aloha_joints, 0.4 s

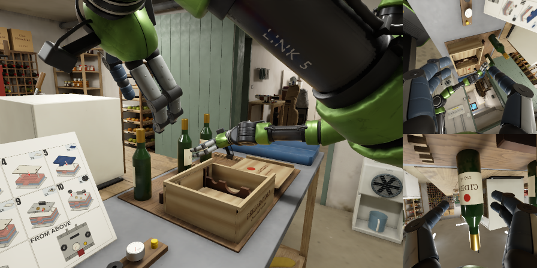R joints 28 -2 83 -65 -27 -36, 587 -491 125, 89 -16 -43, 17 98 0, 78, tips 0 -48 145, 12 47 147, -12 47 147. L joints 8 24 101 60 -85 161, 615 116 371, -3 -60 -80, 76 -53 38, 70, tips 0 44 145, 12 -43 147, -12 -43 147. Torso joints 805. Base. Camera 509 452 408, 7 -97 -23, -100 -7 2
[0.139, 0.416, 1.763, 1.042, -1.492, 2.807, 0.55, 0.000, 0.044, 0.145, 0.012, -0.043, 0.147, -0.012, -0.043, 0.147, 0.481, -0.031, 1.448, -1.132, -0.463, -0.625, 0.62, 0.000, -0.048, 0.145, 0.012, 0.047, 0.147, -0.012, 0.047, 0.147, 0.805, 0.000, 0.000, 0.000]

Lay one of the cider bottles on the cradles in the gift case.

[0.139, 0.417, 1.761, 1.042, -1.491, 2.806, 0.56, 0.000, 0.043, 0.146, 0.012, -0.044, 0.147, -0.012, -0.044, 0.147, 0.465, 0.009, 1.382, -1.186, -0.469, -0.561, 0.62, 0.000, -0.048, 0.145, 0.012, 0.047, 0.147, -0.012, 0.047, 0.147, 0.805, 0.000, 0.000, 0.000]
